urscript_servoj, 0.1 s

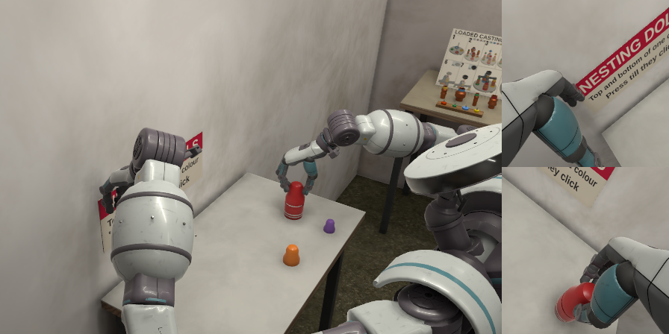R joints 110 66 -65 123 -111 71 -143, 690 -237 107, -1 1 -100, 94 34 0, 37, tips 21 27 153, 30 84 154, 5 85 154. L joints 117 63 -50 110 71 -94 39, 735 353 284, 0 0 -100, -100 0 0, 119, tips 22 14 152, 30 -130 154, 6 -130 154. Torso joints 282. Camera -74 974 1018, 53 -68 -51, -77 -64 5
servoj([1.9144, 1.1555, -1.1404, 2.1508, -1.9389, 1.2416, -2.4917]) # right
rq_move(176) # right
set_thumb([0.021, 0.027, 0.153]) # right
set_index([0.030, 0.084, 0.154]) # right
set_middle([0.005, 0.085, 0.154]) # right
servoj([2.0413, 1.1067, -0.8775, 1.9207, 1.2445, -1.6326, 0.6838]) # left
rq_move(0) # left
set_thumb([0.022, 0.014, 0.152]) # left
set_index([0.030, -0.130, 0.154]) # left
set_middle([0.006, -0.130, 0.154]) # left
set_torso([0.282])

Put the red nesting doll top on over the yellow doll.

servoj([1.9062, 1.1568, -1.1427, 2.1518, -1.9470, 1.2342, -2.4903]) # right
rq_move(208) # right
set_thumb([0.023, 0.042, 0.150]) # right
set_index([0.030, 0.074, 0.152]) # right
set_middle([0.006, 0.082, 0.153]) # right
